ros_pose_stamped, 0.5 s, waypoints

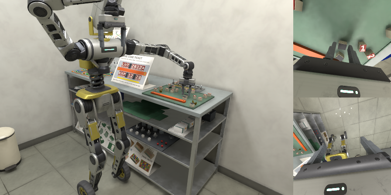R 365 -172 1267, 0 0 -100, 0 -100 0, 110. L 413 462 892, 0 0 -100, 96 29 0, 37. Base. Camera 1060 -731 1326, -62 71 -34, 75 66 2
right_pose: {position: {x: 0.3646, y: -0.1725, z: 1.2671}, orientation: {x: -1.000, y: 0.000, z: 0.000, w: 0.000}}
right_gripper: {position: 0.1100}
left_pose: {position: {x: 0.4129, y: 0.4618, z: 0.8922}, orientation: {x: -0.596, y: -0.803, z: -0.001, w: 0.001}}
left_gripper: {position: 0.0368}
base: {forward: 0.0000, left: 0.0000, turn_left: 0.000}

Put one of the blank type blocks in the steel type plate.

right_pose: {position: {x: 0.3645, y: -0.1726, z: 1.2671}, orientation: {x: -1.000, y: 0.000, z: 0.000, w: 0.000}}
left_pose: {position: {x: 0.4125, y: 0.4618, z: 0.8828}, orientation: {x: -0.596, y: -0.803, z: -0.001, w: 0.000}}
left_gripper: {position: 0.0148}
base: {forward: 0.0001, left: 0.0001, turn_left: -0.001}
